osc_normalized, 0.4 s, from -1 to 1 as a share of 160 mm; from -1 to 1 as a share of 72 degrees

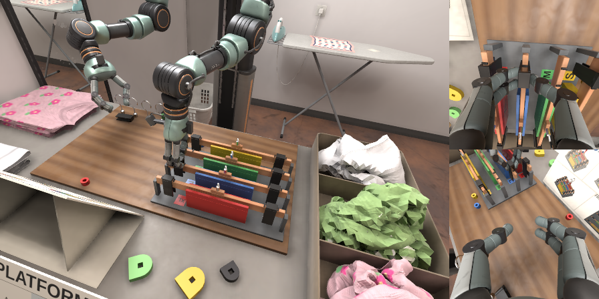R 530 -65 1005, 18 68 -71, 97 -26 -1, 36, tips 0 -27 146, 12 26 146, -12 26 147. L 558 207 934, 3 1 -100, -96 -27 -3, 13, tips 0 15 145, 12 -15 147, -12 -15 147. Base. Camera 925 554 1397, -67 -37 -64, -53 85 6

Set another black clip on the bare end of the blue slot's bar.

[0.000, 0.000, 0.000, 0.000, 0.000, 0.000, 0.43, 0.000, 0.000, 0.000, 0.000, 0.000, 0.000, 0.000, 0.000, 0.000, 0.002, 0.002, -0.065, 0.000, 0.000, 0.000, 1.00, 0.000, 0.000, 0.000, 0.000, 0.000, 0.000, 0.000, 0.000, 0.000, 0.000, 0.000, 0.000]
